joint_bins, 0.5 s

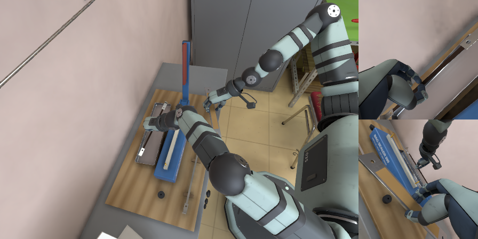R joints 142 47 51 129 41 11 -41, 478 -136 136, 18 4 -98, 86 48 18, 25, tips 12 20 104, 19 58 105, 5 58 105, -8 36 47. L joints 113 -5 49 57 47 3 -9, 697 14 78, 19 -8 -98, -97 -16 -17, 0, tips 14 -31 91, 16 -46 91, 5 -37 55, -8 -35 49. Torso joints 609. Base. Camera 374 297 734, 30 -46 -83, -90 -42 -9

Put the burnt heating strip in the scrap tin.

128 128 128 128 128 128 128 32 128 128 128 128 128 128 128 128 128 128 128 128 121 125 125 118 123 128 127 0 128 128 127 128 127 129 128 128 128 128 128 128 128 128 128 128
